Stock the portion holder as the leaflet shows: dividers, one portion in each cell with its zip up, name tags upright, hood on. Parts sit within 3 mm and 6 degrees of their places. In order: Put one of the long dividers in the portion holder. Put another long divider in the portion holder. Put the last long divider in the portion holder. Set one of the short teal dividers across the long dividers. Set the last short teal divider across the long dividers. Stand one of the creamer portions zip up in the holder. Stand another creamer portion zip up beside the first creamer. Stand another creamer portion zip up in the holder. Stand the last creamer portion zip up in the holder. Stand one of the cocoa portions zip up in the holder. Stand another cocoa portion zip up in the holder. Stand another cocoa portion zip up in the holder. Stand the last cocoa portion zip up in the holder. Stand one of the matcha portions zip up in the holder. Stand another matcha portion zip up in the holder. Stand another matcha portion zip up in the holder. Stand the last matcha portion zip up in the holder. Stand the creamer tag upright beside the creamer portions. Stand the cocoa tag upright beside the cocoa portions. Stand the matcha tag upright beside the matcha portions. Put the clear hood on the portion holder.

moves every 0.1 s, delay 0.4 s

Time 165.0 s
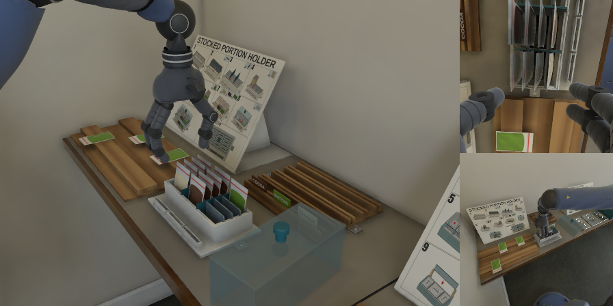C526 R470604467502600501417502445081t500447677i515551678m485551678e452501356

R466507533e496502530
R465506533501499499500
R465507533
R465507533501500500500
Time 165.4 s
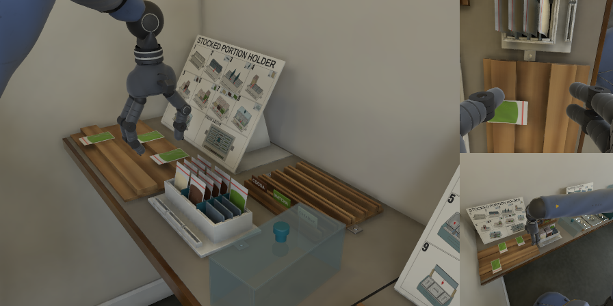C526 R454607482503600501417503445081t500447677i515551678m485551678e450501369

R466507533e492506532
R466507533501500500500e489505533
R465507533e489506534
R465508532501500499500
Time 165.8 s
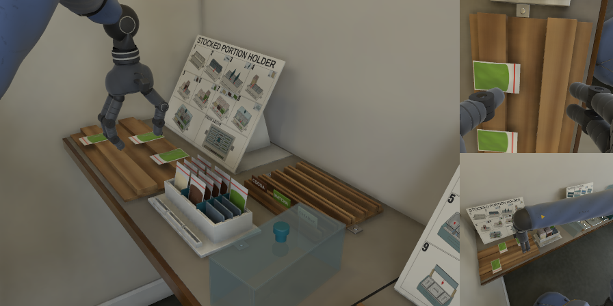C526 R439610496504600502417504444081t500447677i515551678m485551678e446502384

R465508533
R465507533
R466507533501500500500
R465507533e481507533
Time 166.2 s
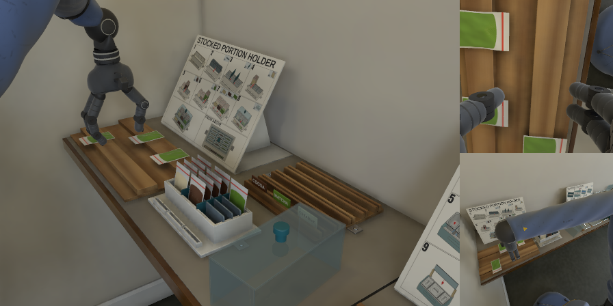C526 R425614510505600502417505445081t500447677i515551678m485551678e440504399

R465507533501500499500
R473505525
R487503511
R497500502
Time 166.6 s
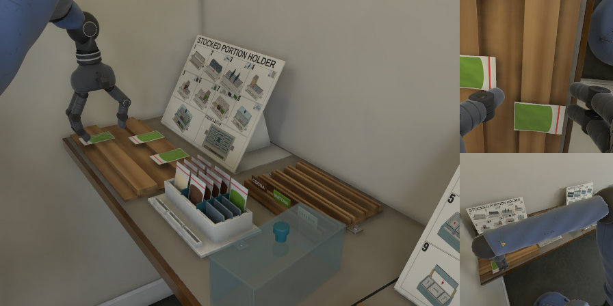C526 R410617525505600503417506445081t500447677i515551678m485551678e431507415

hold
hold
R499507499
R499515499501500501500
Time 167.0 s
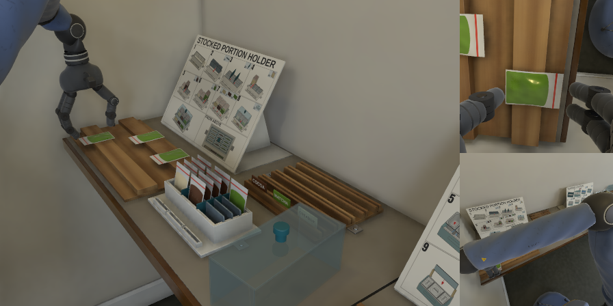C526 R403619532506600503417507445081t500447677i515551678m485551678e426508422

R499516500
R500511500
R499506499
R499503500t500501500m500499500
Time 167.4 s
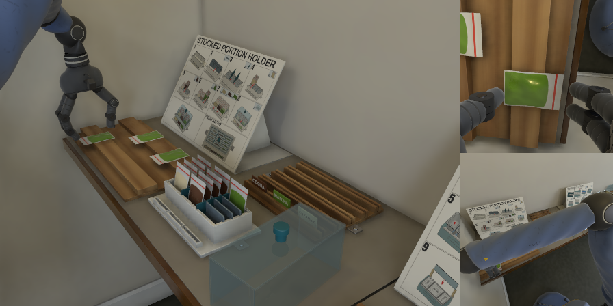C526 R402623531505600504417507444081t500447677i515551678m485551678e428510422

R500501500t500504500i500497500m500497500
R501500501500500499500t500506500i500496500m500496500
R501499501m500496500
R501499501t500506499i500496499m500496500
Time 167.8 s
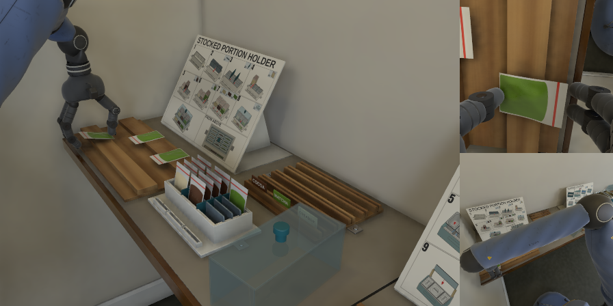C526 R403626532505600505417507445082t500447677i515551678m485551678e430512423

R501500501t500506499i500496499m500496500
R501500501501500499500i500496500m500496500
R501499501t500505500i500496500m500496500
R501498501501500498500t500505500i500496500m500496500
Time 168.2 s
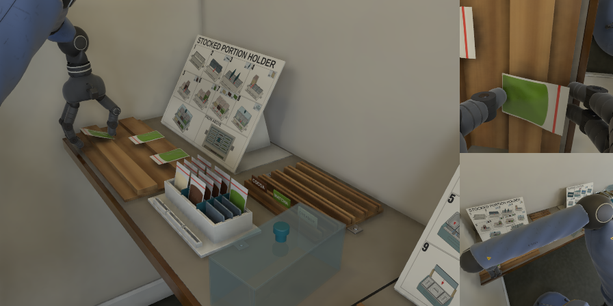C526 R403626532506600505417508445074t500451677i515547678m485547678e430512423

R501498501502500497500t500505500i500496500m500496500
R500497500503501495500t500505500i500496500m500496500
R497495498507501488500t500505500i500496500m500495500
R492493496512500482500t500505499i500495499m500495499e474478492
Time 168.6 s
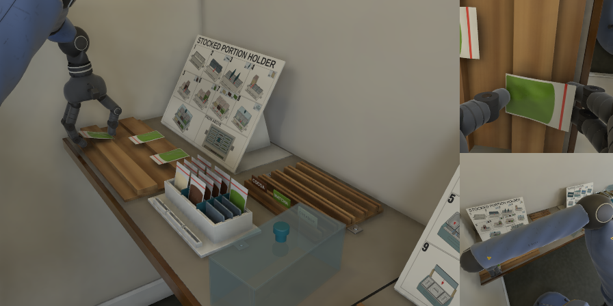C526 R404626533508600506417510445064t500456676i515543678m485543678e429512423

R490492494513500480500t500502500i500497500m500497500
R491493494512500482500t500504500i500496500m500496500
R493497495510500485500t500503501i500496501m500496501
R493498496508500487500t500507501i500492501m500492501
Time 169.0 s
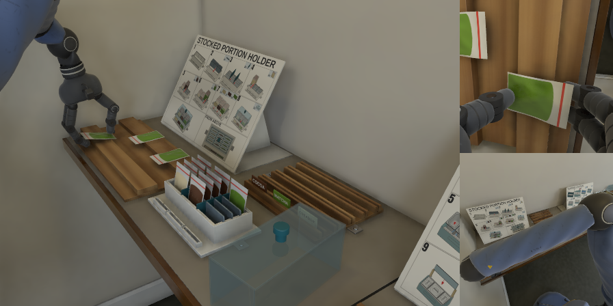C526 R404625533524596516420529447053t500462676i515538678m485537678e423506421

R494499497504500492500t500504500i500495500m500495500
R496500498t500505500i500492500m500494500
R497502498t500505500m500494500
R497502498t500508500i500491500
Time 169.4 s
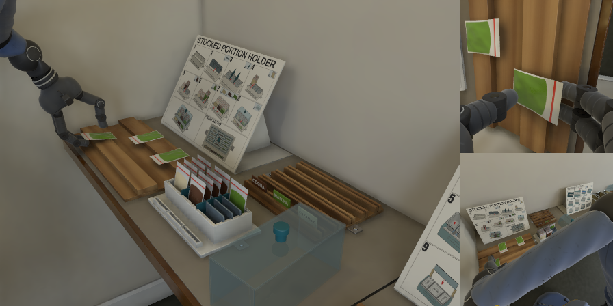C526 R401623531545584530430554454044t500466676i515533678m485533678e411499420

R497501497t500504500i500495500m500494500
R497500497t500505500i500495500m500494500
R497500498t500504500i500495500m500494500
R497501499t500504500i500495500m500494500
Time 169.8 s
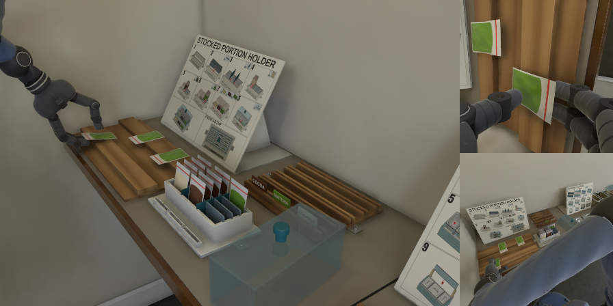C526 R400623530547583531431556454030t500473676i515525678m485526678e409499421

R497501499t500505500i500495500m500494500
R497501498t500504500i500495500m500494500
R497500498t500504500i500495500m500494500
R498498499t500504500i500495500m500494499
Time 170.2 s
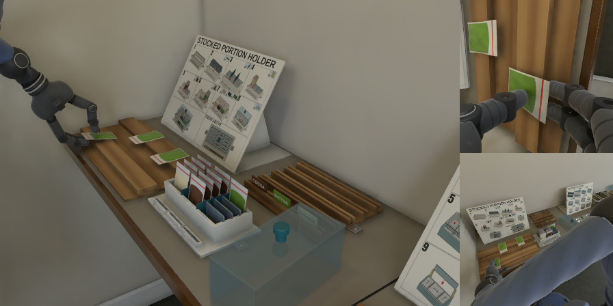C526 R399624529547583531431556454018t500479676i515519678m485519678e409499421

R499497500t500499500i500495500m500498499
R500497500500500501500t500501499i500499499m500498499
R501495500t500504498i500498498m500496498
R501493501t500508497i500497498m500495498e501498496
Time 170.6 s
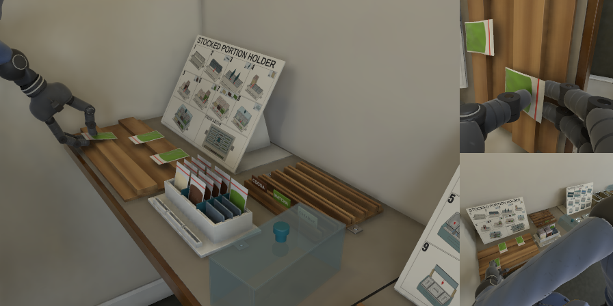C526 R398624529547583531431556454009t500482677i515514678m485513679e408499421

R502490502499500501500t500509497i500496498m500494498e501497495
R504487503498500502500t500507498i500496499e504498494
R507485504498500503500
R508482505498500504500i500496499
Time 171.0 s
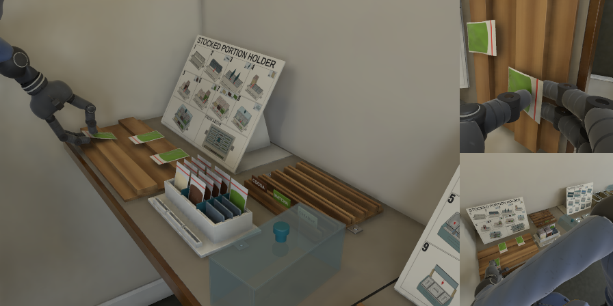C526 R399623529546583531431556454005t500484676i515512677m485511678e409498420

R506475504496500507500m500496499
R503471502494500509500m500496499
R501480500496500507500t500505498
hold
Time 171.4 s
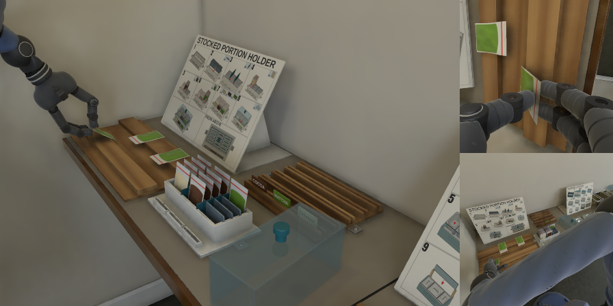C526 R402617531542586529428551453000t500487675i515510677m485509677e411498417

Ri500497499
hold
R501498497
R514493483499500501500e511496484
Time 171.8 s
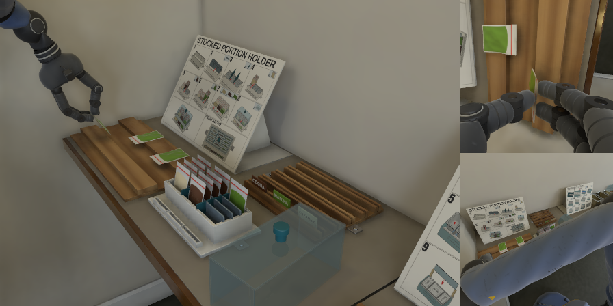C526 R403609531534591524424541450000t500487675i515510677m485508677e415497414

R527488469498500503500e524493467
R534485461498500504500e532494458
R536486460497499504500e532497457
R535486461497499504500e528498457
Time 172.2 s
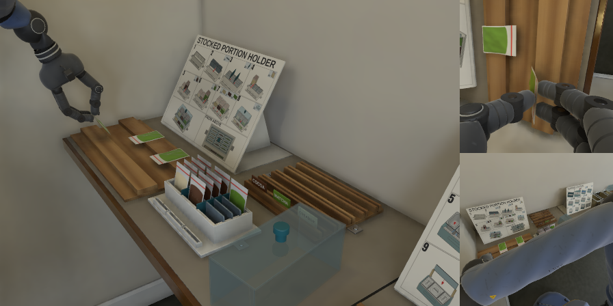C526 R405608528534591523424541450000t500487675i515510677m485508677e417496411

R534486462497500504500e525499458
R533485462497500504500e523500459
R534485463497500504500e520501459
R534486462497500504500e517501459
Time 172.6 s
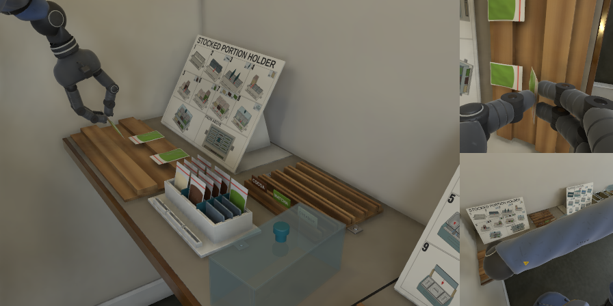C526 R420602512528594521422534448000t500487675i515510677m485508677e430494392

R534486462497500504500
R533485463497500503500
R533486463497500503500
R534486463497500504500e508502464
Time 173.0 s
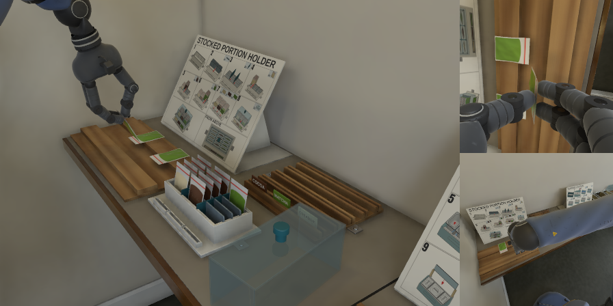C526 R436597495522596517420527446000t500487675i515510677m485508677e440494372

R534487462497500504500e506502465
R534490462497499503500e507504467
R535494461497499503500e507505469
R535497461497500503500e507506471
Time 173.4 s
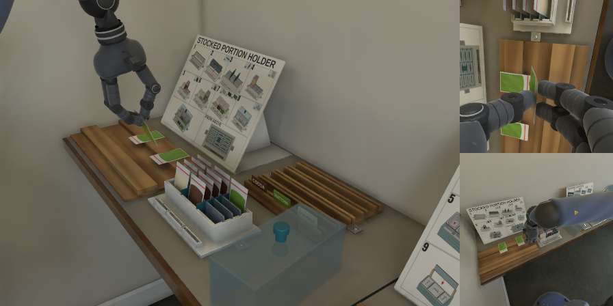C526 R451591478516598514419521445000t500487675i515510677m485508677e445495355

R534499462497500504500e506507474
R535500462497500504500e505507476
R535499461497500503500
R534497461497500503500
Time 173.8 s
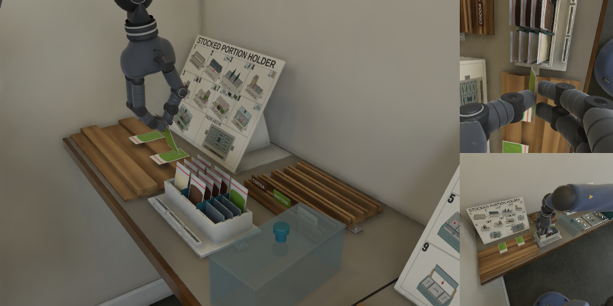C526 R467588461510599511419514444000t500487675i515510677m485508677e448498340

R534497462497500503500
R534500463497500503500e501503487
R531506466497499503500e501503491
R519517479
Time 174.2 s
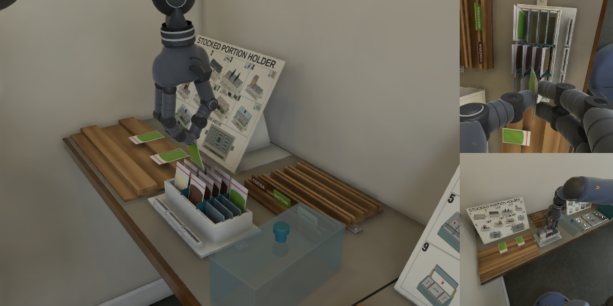C526 R483588444503600507418507443000t500487675i515510677m485508677e451501329

R506526493
R499519500
hold
R498498500
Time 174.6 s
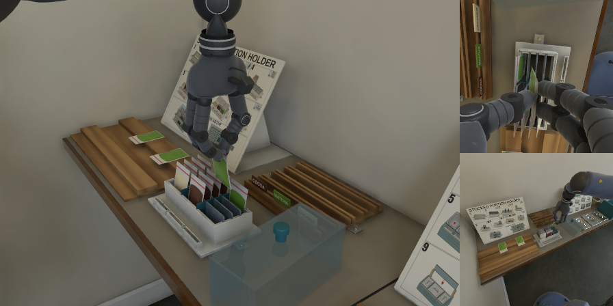C526 R496592430498600505418501442000t500487675i515510677m485508677e452503322

R499498500
R500500500
R500504500499501500500
R499508499
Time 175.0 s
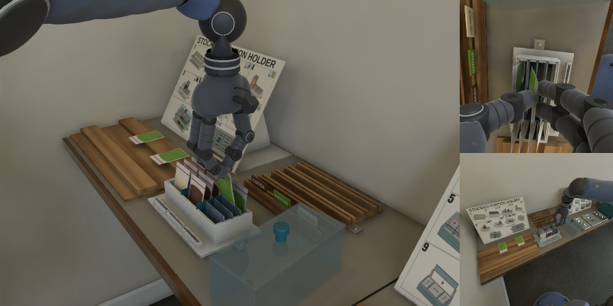C526 R496597429499600504418501442000t500487675i515510677m485508677e454505322

R498510500
R498511502
R499515503
R500519502
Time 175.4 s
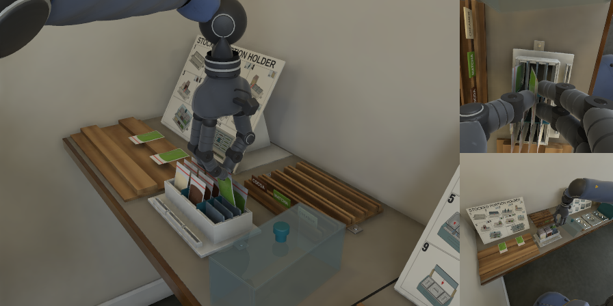C526 R496599429499600503418501443000t500487675i515510677m485508677e455506322

R500520501e509508500
R500518500
R499510500500500499500
R499503500
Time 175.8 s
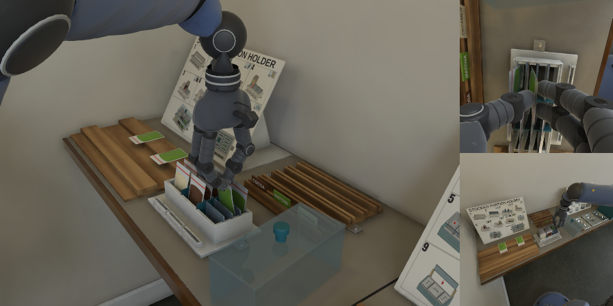C526 R496606430499600503418501443000t500487675i515510677m485508677e459510322

hold
hold
Rt500504498i500498499m500498499
R498498499501500498500t500501500i500499500m500499500
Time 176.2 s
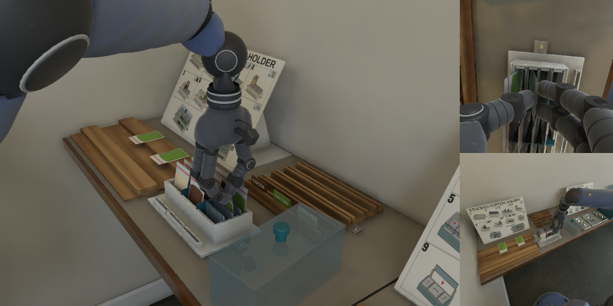C526 R496612430499600503418501443000t500487675i515510677m485508677e461511322

R498493500506502488500t500499500i500501500m500501500
R498488501511504478500t500498500i500502500m500502500
R501487504513503476500t500497500i500503500m500503500e501515459
R506491507512501480500e508521468
R508496506507500489500i500502500m500502500
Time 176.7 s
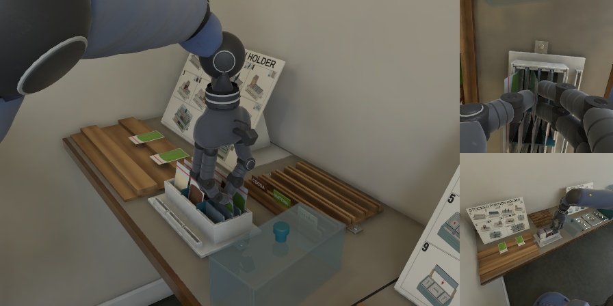C526 R497611430507600506418509444001t500486676i515510677m485509677e460511318

R504497504503500496500i500503500m500505500
R500496503i500503501
R499495501499500501500i500503501m500504501
R500488500495500508500t500499501
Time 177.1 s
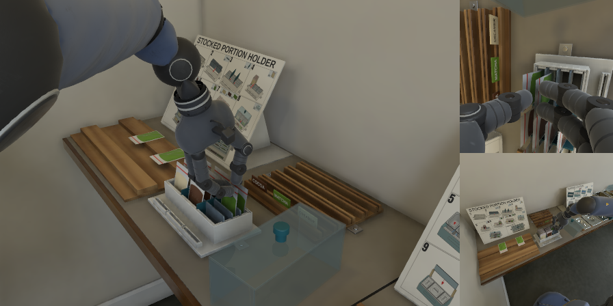C526 R500608432533592521423539450007t500483676i515513677m485512677e460516306

R499483504491499514500t500494501i500506501m500506501
R490486521492500512500t500486500i500514500m500513500
R479493537495500507500t500479500i500521500m500521500e501485548
R474497544496500505500t500475500i500526500m500526500e500487549
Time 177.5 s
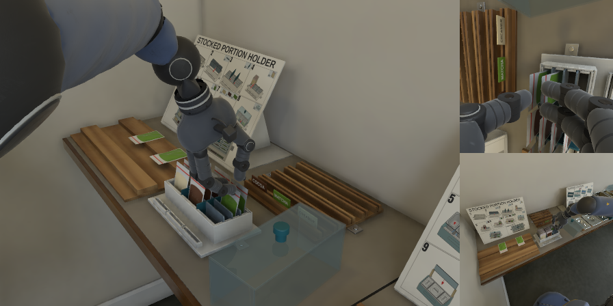C526 R500605432529594519421535449011t500483676i515516678m485516678e460515308

R473497544497500504500t500476500i500525500m500525500e500491548
R474499544498500504500t500484500e501495546
R474500543498499504500e501496546
R474500544498499504500i500503500e500498547
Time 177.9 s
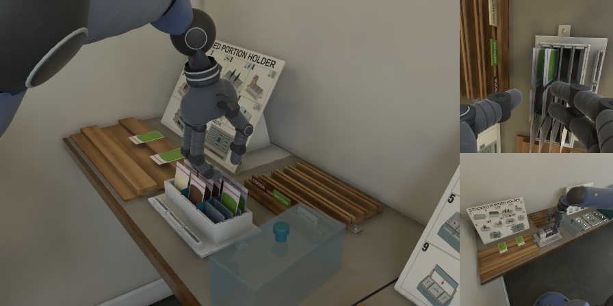C526 R493602445516598510418519446050t500463677i515535678m485535678e460509328

R474501544498500504500m500501500e498500547
R475504542498500504500e498502545
R475508540
R477514538500500501500
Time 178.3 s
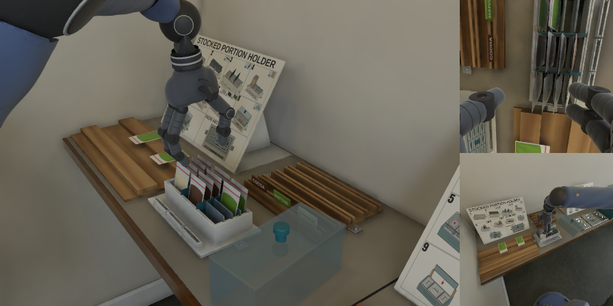C526 R482602464511599506417512445082t500447677i515551678m485551678e459506349

R478519536
R479522535
R479522534e502511535
R478521534e500511535
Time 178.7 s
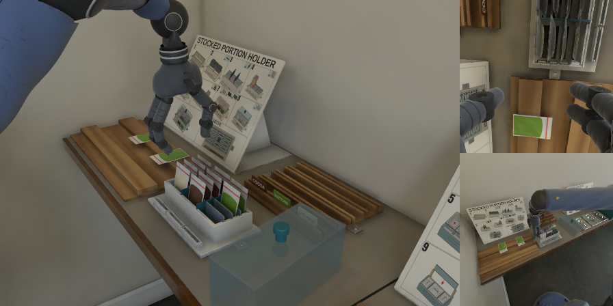C526 R471606482507600504417508445082t500447677i515551678m485552678e457507368

R479520532500500501500e500512533
R487512520e501509521
hold
hold
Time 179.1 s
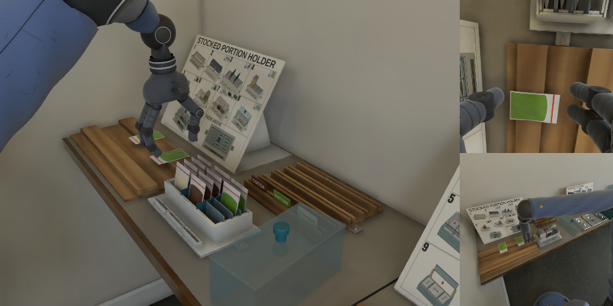C526 R462616497507600504417508445082t500447677i515551678m485552678e457511383

hold
R499499501
hold
R499499501
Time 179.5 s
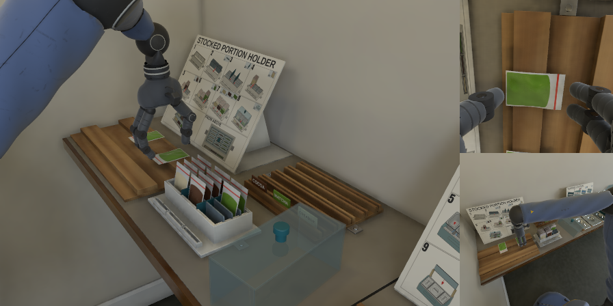C526 R459620502506600503417507445082t500447677i515551678m485552678e457513389

R499499501
R499499501
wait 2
R498506499
R497512499
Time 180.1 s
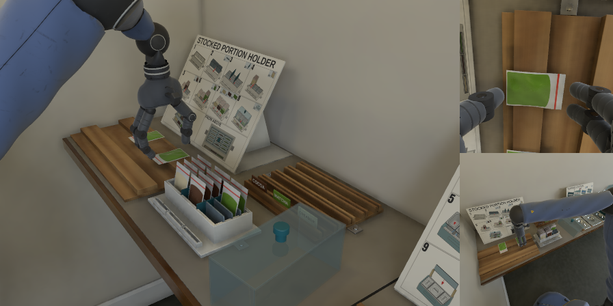C526 R459620502506600504417507445082t500447677i515551678m485552678e457513389

R497513499
R497510500
R498507500
R499504500t500501500
R500501501t500504500i500497500m500497500
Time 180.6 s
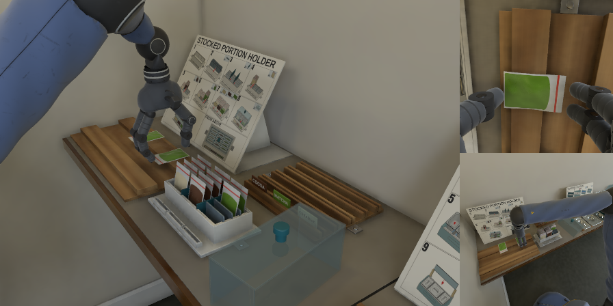C526 R459623502506600504417507445082t500447677i515551678m485552678e459515389

R501500501t500506500i500496500m500496500
R501499501500500499500
R501499502t500506500i500496500m500496500
R501499502501500499500t500506500i500496500m500496500
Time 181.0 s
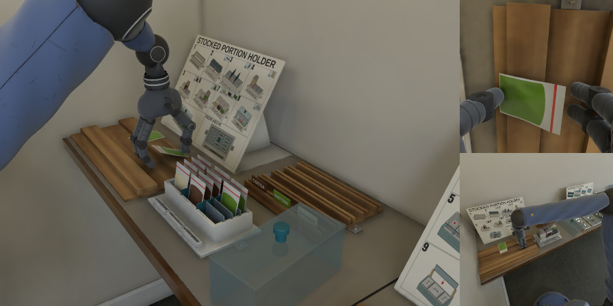C526 R458626502506600504417507445083t500447677i515551678m485551678e460516390

Rt500506500i500496500m500496500
R501499501501500499500t500505499i500496499m500496499
R501498502501500498500t500506499i500496499m500496499
R500498502502500497500i500496499m500496499
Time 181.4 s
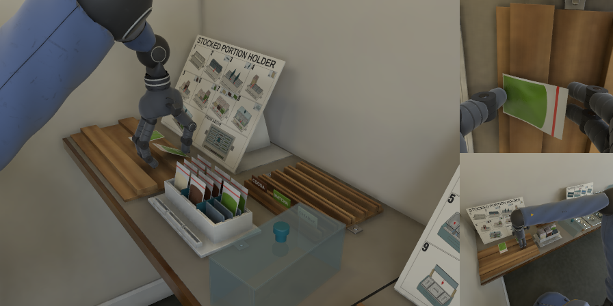C526 R459626503507600504417508445073t500452677i515547678m485547678e460517390

R499497501503500495500t500505500i500496500m500496500
R496495498507500488500t500505500i500495500m500496500
R492493496511500482500t500505500i500495500m500495500e491484483
R490492495513500481500t500502501i500498501m500498501e488483484
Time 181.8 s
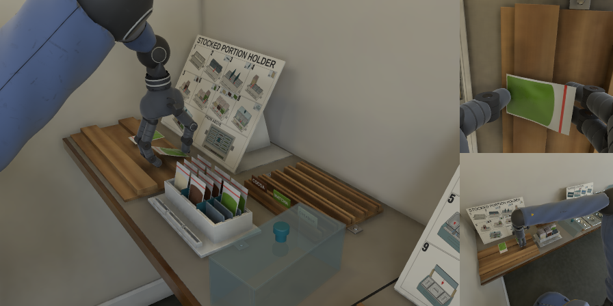C526 R460626503509599506417511445063t500457676i515543677m485543677e460516389

R490493495512500482500t500504501i500493501m500493501
R492496495510500484500t500504501i500496501m500496501
R493498496508500487500t500505500i500492500m500492500
R495499497504500493500t500506500
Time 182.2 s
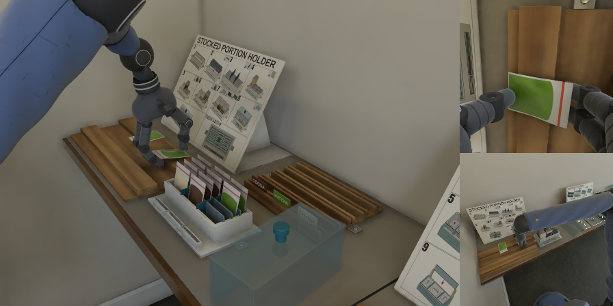C526 R459624502528594518421533448052t500463676i515537677m485538677e456510383

R496501498t500506500i500495500m500494500
R496502499t500506500i500495500m500495500
R496501499500500500500t500506500i500495500m500495500
R496501499t500506500i500495500m500495500
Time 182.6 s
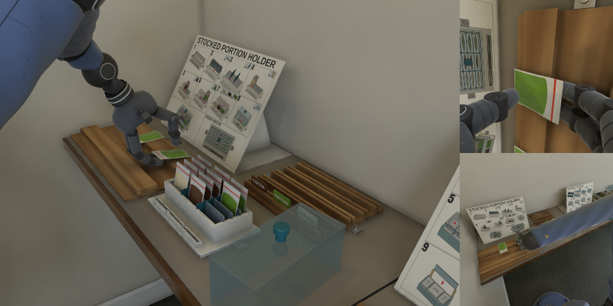C526 R457622501547583531431556454042t500467677i515531678m485532678e452506382

R496501498t500506500i500495500m500495500
R497501499t500506500i500495500m500495500
R497501499t500506500i500495500m500495500
R496501499t500506500i500495500m500495500
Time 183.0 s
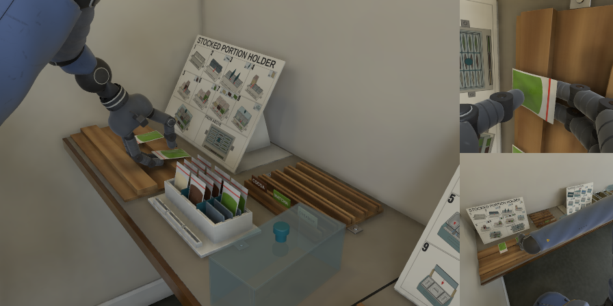C526 R456623500547583531431556454030t500474677i515526678m485526678e452506382

R496500499t500506500i500495500m500495500
R497499499t500506500i500495500m500495500
Rt500501500i500499500m500499500
R499498500t500504498i500497499m500497499
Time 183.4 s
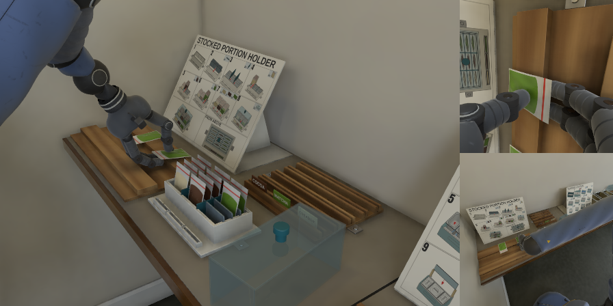C526 R455624499547583531431556455016t500482677i515520678m485520678e452506382

R499497501t500507497i500495498m500495498
R499495501t500509496i500494497m500494497
R500493501499500501500
R502489502499500502500t500508497i500494498m500494498
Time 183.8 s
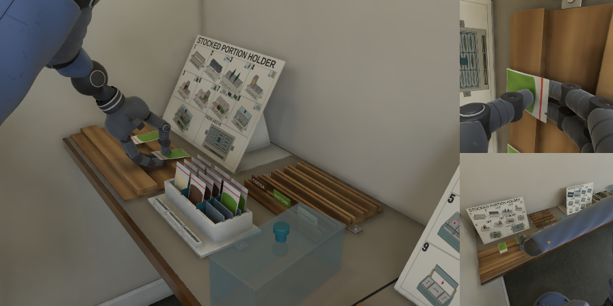C526 R454624499547583531431556455011t500484678i515518679m485518679e452506382

R504486504499500502500
R507485505498500502500e499498496
R508482506497500503500e499498496
R505475505496500507500e500498494
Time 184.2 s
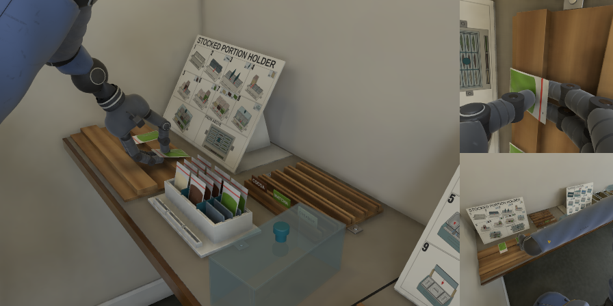C526 R455622499546583530431555454006t500487676i515515677m485515677e452506381

R502471503494500510500m500496499
R500480501496500507500
R499493501
Rt500505498i500496499
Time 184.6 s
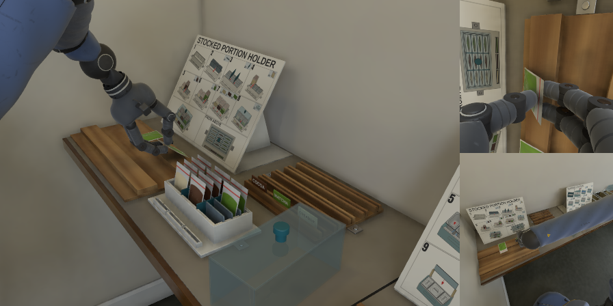C526 R458615501542586527428550452001t500490675i515513677m485513677e451504379

hold
hold
hold
R499499499
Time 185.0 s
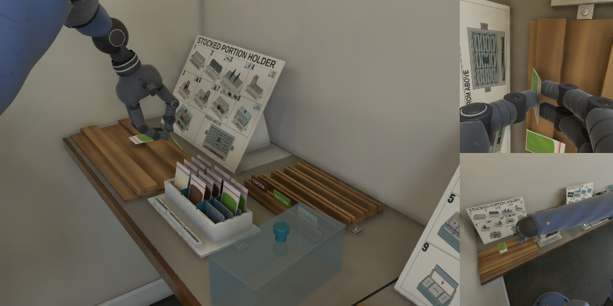C526 R458609502535591523424542450000t500490675i515513677m485513677e451504378

R499499499499500500500
hold
hold
R506485485498500504500
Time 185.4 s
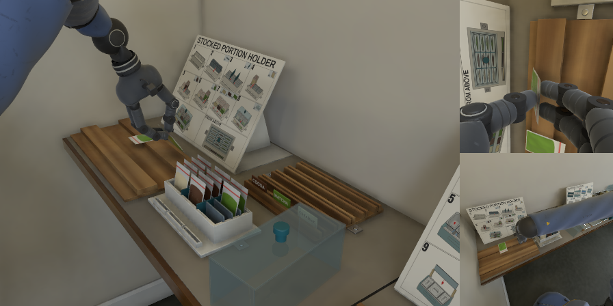C526 R458609501535591523424542450000t500490676i515512677m485513677e451504377

R513471471495500508500
R516464464494500510500e501493467
R516465465493500510500
R516467465493500509500e494492475
